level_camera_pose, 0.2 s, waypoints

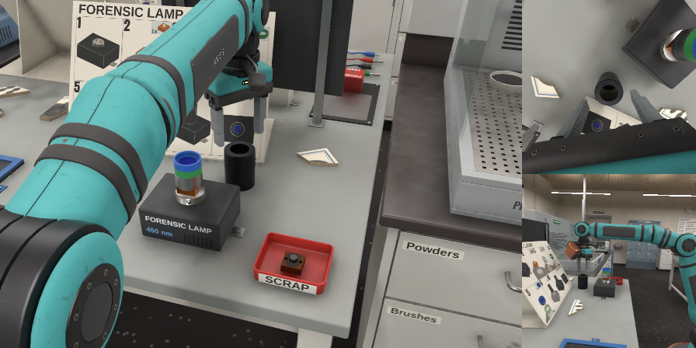R -32 449 771, 0 100 0, -82 0 -57, 74. Camera 561, 1 57 82, 100 -2 0
R492612443500600500418500443074

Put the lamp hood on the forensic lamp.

R492614443500600500419500442074
